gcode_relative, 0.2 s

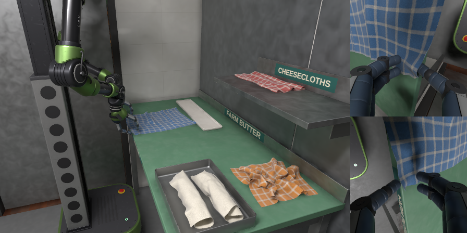R 241 -83 827, 56 0 -83, 83 0 56, 26, tips 0 -22 145, 12 21 146, -12 21 147. L 249 156 826, 56 0 -83, -83 0 -56, 24, tips 0 21 145, 12 -20 146, -12 -20 147. Base. Camera 103 -1269 1393, 28 88 -39, 95 -31 -1

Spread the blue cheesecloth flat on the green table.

T1 G91 G1 X-8.1 Y1.8 Z0.3 A0.0 B-1.3 C0.0 S35.3
T1 M100 (thumb) 0.0 -2.9 0.0
T1 M100 (index) 0.0 3.0 0.0
T1 M100 (middle) 0.0 2.1 0.1
T2 G91 G1 X-10.4 Y-0.4 Z0.2 A0.1 B-1.4 C0.0 S35.8
T2 M100 (thumb) 0.0 3.7 -0.1
T2 M100 (index) 0.0 -2.5 0.0
T2 M100 (middle) 0.0 -2.5 0.0
